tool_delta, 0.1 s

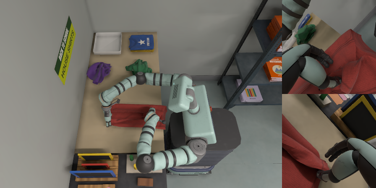R -231 1300 561, 1 100 2, -4 2 -100, 34, tips 13 16 104, 18 63 105, 3 62 105. L 60 1286 597, 0 100 2, 0 2 -100, 34, tips 13 -16 104, 18 -62 105, 4 -62 105. Base. Camera 2129, -1 86 52, 100 1 0

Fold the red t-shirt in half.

R501503488508500500500t500500500i500500500m500500500 L501505487508500500501t500500500i500500500m500500500 B500500500
